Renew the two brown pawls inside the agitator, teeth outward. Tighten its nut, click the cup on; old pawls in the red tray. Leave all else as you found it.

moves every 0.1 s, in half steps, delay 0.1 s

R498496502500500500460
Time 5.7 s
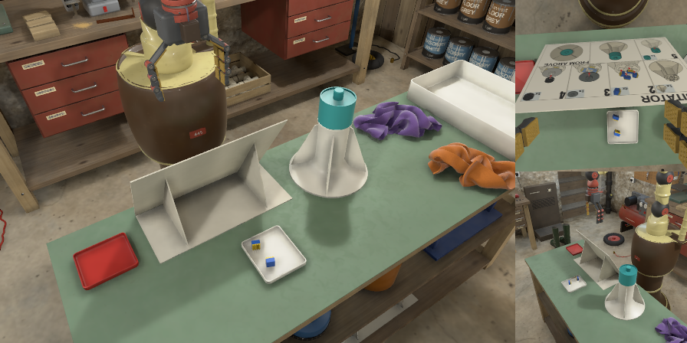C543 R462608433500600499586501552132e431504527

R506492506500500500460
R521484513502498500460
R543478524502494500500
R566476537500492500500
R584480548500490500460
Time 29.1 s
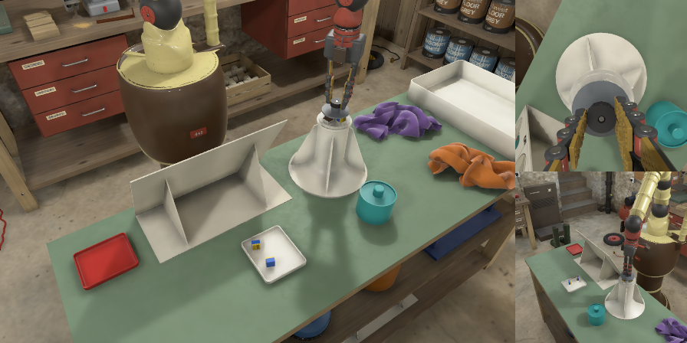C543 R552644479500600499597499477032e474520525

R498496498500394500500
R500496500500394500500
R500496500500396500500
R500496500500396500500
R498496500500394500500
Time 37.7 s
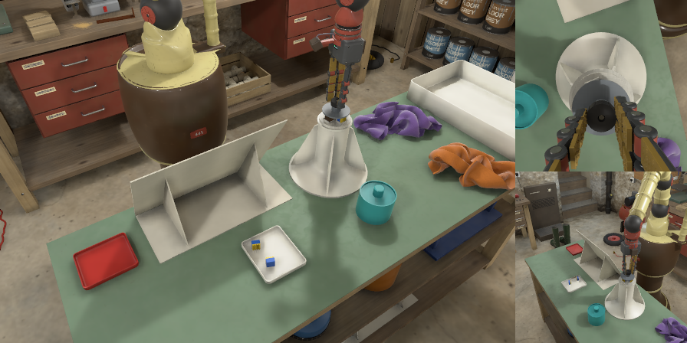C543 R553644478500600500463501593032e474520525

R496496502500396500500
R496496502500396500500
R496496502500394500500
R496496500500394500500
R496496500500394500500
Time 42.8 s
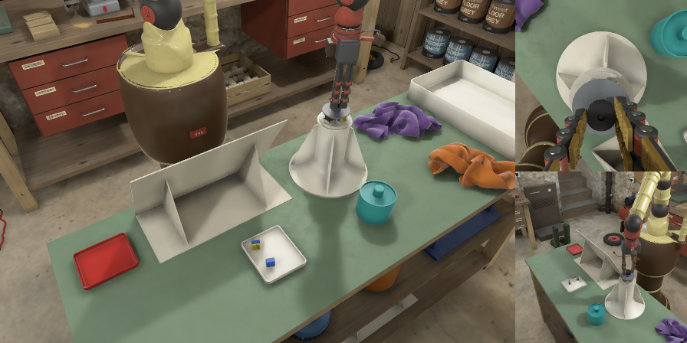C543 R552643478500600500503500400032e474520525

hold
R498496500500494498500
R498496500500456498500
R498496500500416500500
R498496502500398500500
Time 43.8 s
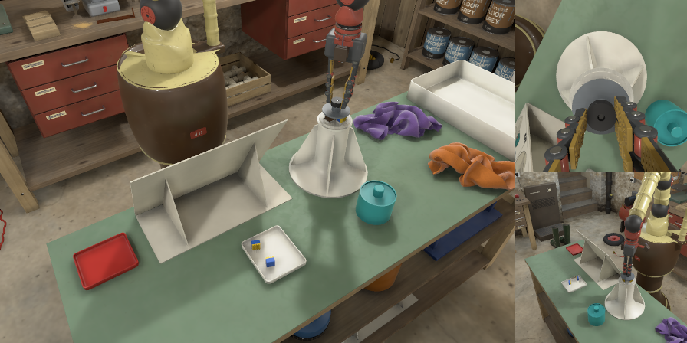C543 R552643478500600499595500468032e474520525

R496496502502394500500
R496496502500396500500
R496496502500396500500
R496496502502394500500
R496496502502394500500
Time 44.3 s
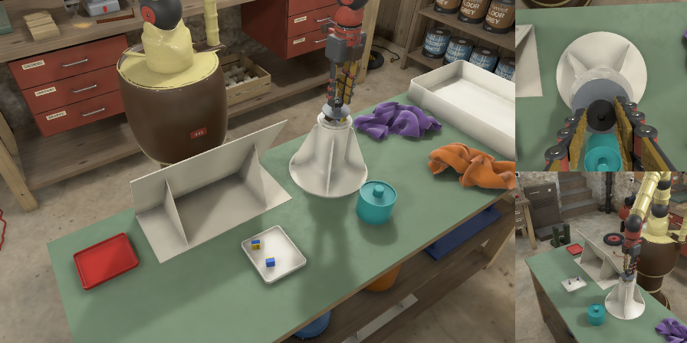C543 R553643478500600499579500561032e474520525

R496496502500394500500
R496496502500396500500
R494496500500396500500
R494496500500394500500
R496496500500394502500
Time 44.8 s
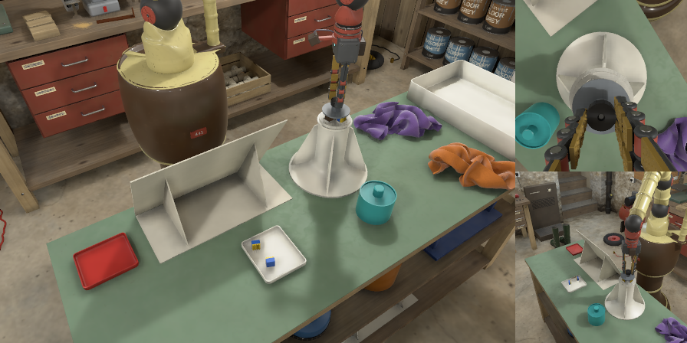C543 R553643478501600499492501600032e474520526

R496496500500396502500
R496496500500394500500
R496496500500394500500
R496496500500396500500
R496496500500396500500
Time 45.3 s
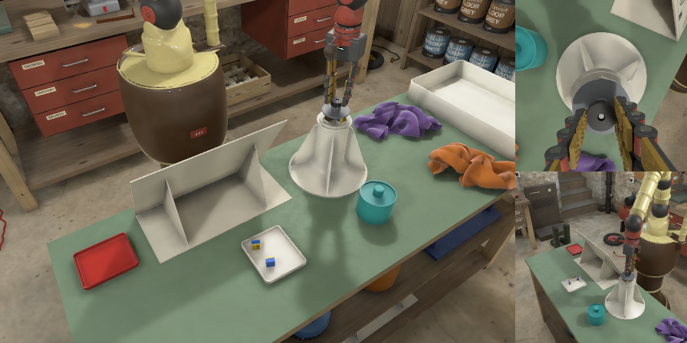C543 R552643479501600499412501547032e473520526

R496496498500394500500
R498496498500394500500
R498496498500402500511
R498496500500438500500
hold
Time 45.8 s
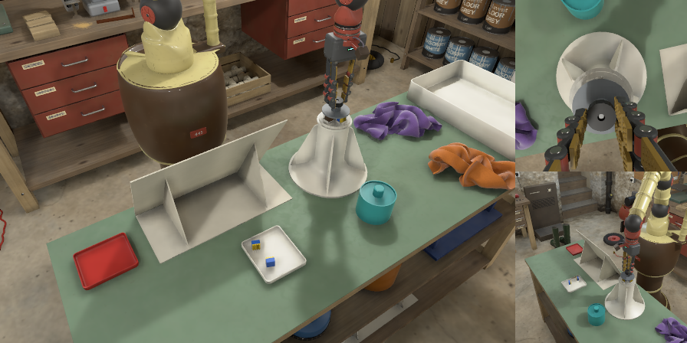C543 R552643478501600500409500457032e473520525

hold
hold
hold
hold
hold
R496496500500544500500
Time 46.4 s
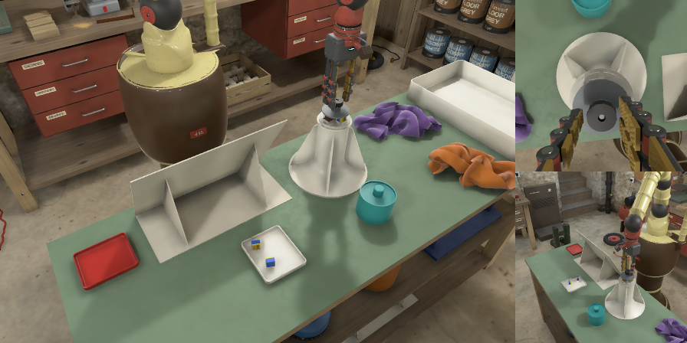C543 R552643478500600500411500454043e474520525

R496496500500588500500
R498496500500604500500
R498496500500604500500
R496498500500604500500
R496498502500606500500
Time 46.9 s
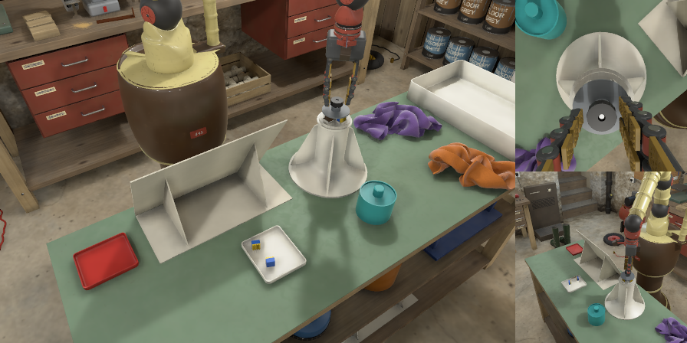C543 R552643478500600500403501524043e474520525

R496496502500606500500
R498496500500604500500
R498496500500604500500
R496496500500606500500
R496496502500606500500
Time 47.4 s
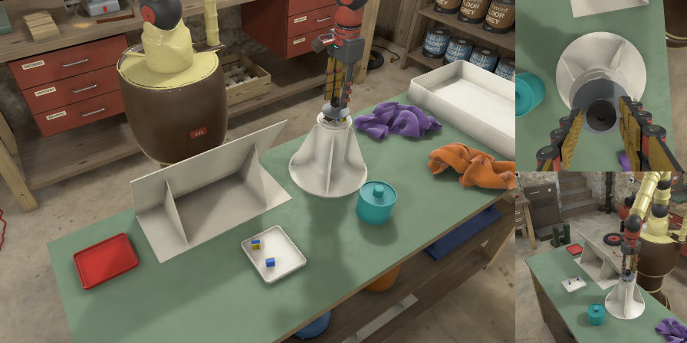C543 R552643478501600500467501594043e474520525

R496496502500604500500
R498496500500604500500
R498496500500606500500
R496496500500606500500
R496496502500604500500
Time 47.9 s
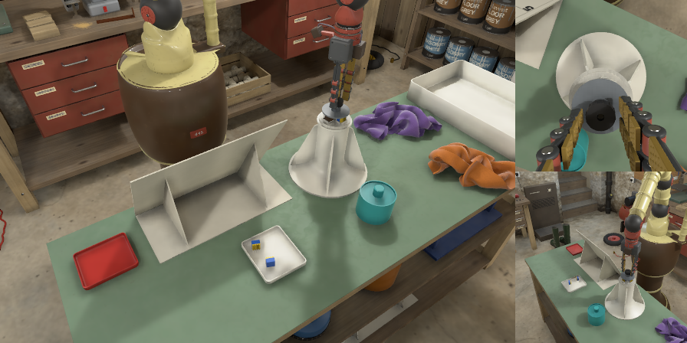C543 R552643478500600499561500579043e474520525

R496496502500604500500
R496498500500606500500
R496498500500606500500
R498496500500604500500
R498496502500604500500
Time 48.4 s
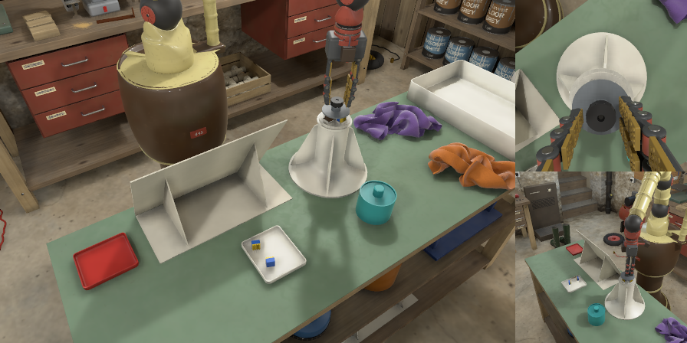C543 R552643478500600500598500482043e474520525

R496496502500606500500
R496496502498606500500
R496496500498604500500
R498496500500604498500
R498496500500598498500
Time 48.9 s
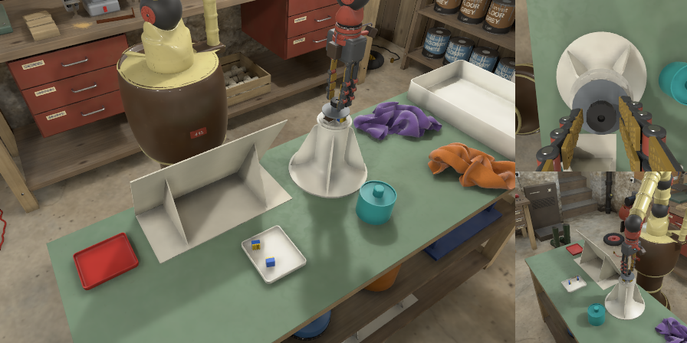C543 R552643478500600499548500412043e474520525

R496496502500562500500
hold
hold
R498496500500500500460
R498496500500500500460
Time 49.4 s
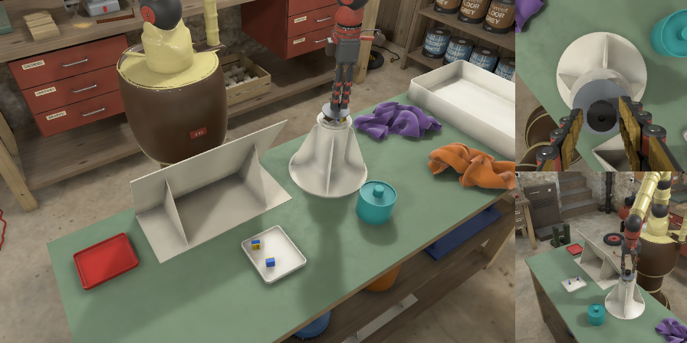C543 R552643478500600500502500400043e474520525

R496498500500500500460
hold
hold
R498494500500498498462
hold
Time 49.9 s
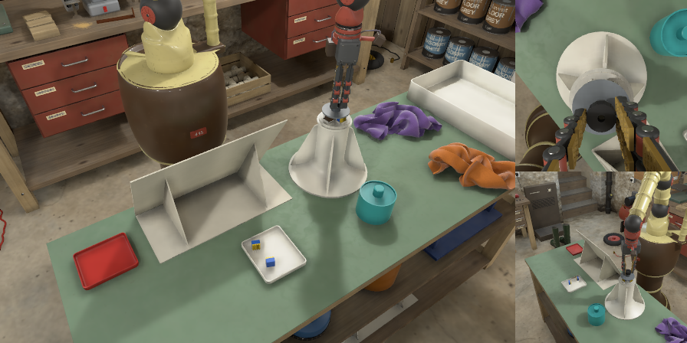C543 R552643478500600500502500400033e474520525

hold
hold
hold
R498496502500494500500
R498496502500456500500
